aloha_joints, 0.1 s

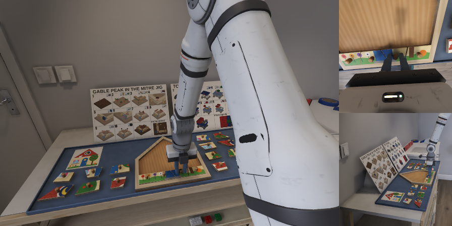R joints -6 35 127 -1 18 7, 470 43 43, 0 0 -100, 0 -100 0, 21. Torso joints 530. Camera 22 165 548, 87 -15 -47, -17 -98 -1
[-0.106, 0.612, 2.213, -0.013, 0.314, 0.121, 0.20, 0.530]

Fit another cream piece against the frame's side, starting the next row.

[-0.108, 0.592, 2.217, -0.013, 0.331, 0.122, 0.27, 0.530]
